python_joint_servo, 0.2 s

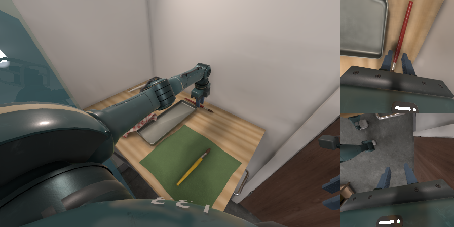R joints 71 46 -67 111 80 -103 -28, 427 -196 936, 0 -1 -100, 100 -2 0, 36. L joints 74 14 -54 21 56 -77 88, 678 291 841, 16 -2 -99, 98 -8 16, 26. Torso joints 374. Base. Head 38 42. Camera 95 52 1309, 59 46 -67, 62 -79 0
right.servo_j([1.231, 0.809, -1.167, 1.936, 1.401, -1.799, -0.493])
right.gripper.move(0.036)
left.servo_j([1.296, 0.253, -0.937, 0.359, 0.969, -1.346, 1.528])
left.gripper.move(0.026)
torso.move(0.374)
base.move(0.000, 0.000, 0.000)
head.move(0.664, 0.731)

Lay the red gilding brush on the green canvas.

left.servo_j([1.300, 0.236, -0.937, 0.322, 0.967, -1.332, 1.509])
base.move(0.000, 0.000, -0.001)
